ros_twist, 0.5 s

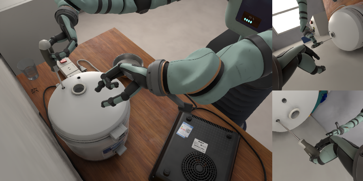R 741 -269 392, 97 24 -8, -25 97 -2, 23, tips 13 20 105, 19 56 106, 5 56 105. L 724 -47 427, 85 -25 -47, 28 96 0, 15, tips 13 -20 104, 13 -59 105, 5 -37 62. Camera 834 185 778, -39 -45 -80, -76 65 1

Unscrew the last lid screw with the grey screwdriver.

right_twist: {linear: {x: 0.007, y: 0.001, z: 0.013}, angular: {x: -0.02, y: 0.04, z: -0.31}}
right_gripper: {position: 0.008}
right_thumb: {thumb_x: 0.000, thumb_y: 0.000, thumb_z: 0.000}
right_index: {index_x: 0.000, index_y: 0.000, index_z: 0.000}
right_middle: {middle_x: 0.000, middle_y: 0.000, middle_z: 0.000}
left_twist: {linear: {x: 0.001, y: 0.000, z: 0.000}, angular: {x: 0.00, y: 0.00, z: 0.00}}
left_gripper: {position: 0.015}
left_thumb: {thumb_x: 0.000, thumb_y: 0.000, thumb_z: 0.000}
left_index: {index_x: 0.000, index_y: 0.000, index_z: 0.000}
left_middle: {middle_x: 0.000, middle_y: 0.000, middle_z: 0.000}
